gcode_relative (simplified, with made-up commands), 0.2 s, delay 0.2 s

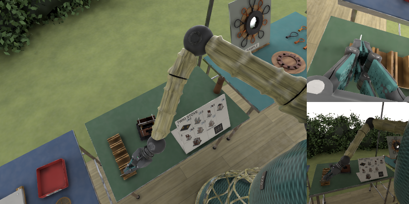R 699 133 66, 42 60 -68, 82 -58 0, 0. Base. Camera 438 225 1042, 29 -44 -85, -89 -44 -7

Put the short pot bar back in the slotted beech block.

G91 G1 X-0.1 Y0.0 Z-2.7 A0.0 B0.0 C0.0 S0.1
